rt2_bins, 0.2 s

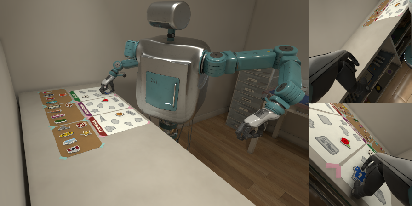R 31 -504 -1, 0 0 -100, 95 -31 0, 27, tips 16 18 107, 16 75 107, 6 45 63. L 273 459 132, 0 0 -100, -77 64 0, 28, tips 16 -17 107, 16 -76 107, 6 -44 75. Base. Camera 983 429 535, -80 -44 -41, -51 86 7

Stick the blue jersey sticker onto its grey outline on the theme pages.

0 128 128 131 128 128 128 175 127 126 128 128 130 128 128 128 128 128 128 128 128 128 128 180 128 128 128 128 128 128 128 128 128 128 128 128
